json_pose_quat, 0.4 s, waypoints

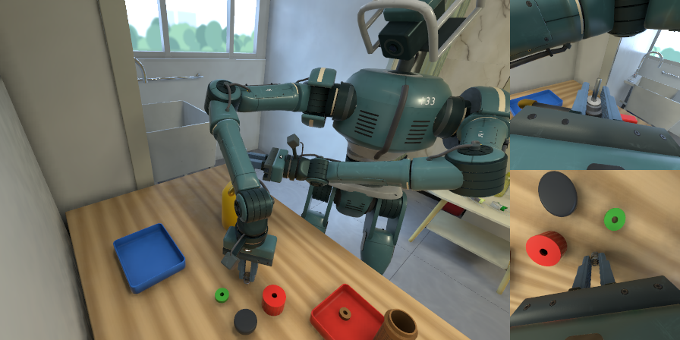R 491 -266 31, 0 0 -100, 10 -100 0, 15. L 300 -368 233, 9 -100 0, -100 -9 0, 23. Base. Camera 851 -161 534, -83 -25 -50, -33 94 7
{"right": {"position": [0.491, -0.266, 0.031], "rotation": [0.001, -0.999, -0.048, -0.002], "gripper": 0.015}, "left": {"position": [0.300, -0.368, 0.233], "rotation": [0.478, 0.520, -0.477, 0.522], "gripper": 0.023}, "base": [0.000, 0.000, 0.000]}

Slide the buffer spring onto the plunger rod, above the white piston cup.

{"right": {"position": [0.491, -0.266, 0.111], "rotation": [-0.004, -0.999, -0.046, -0.003], "gripper": 0.011}, "left": {"position": [0.300, -0.368, 0.234], "rotation": [0.478, 0.520, -0.478, 0.522], "gripper": 0.017}}
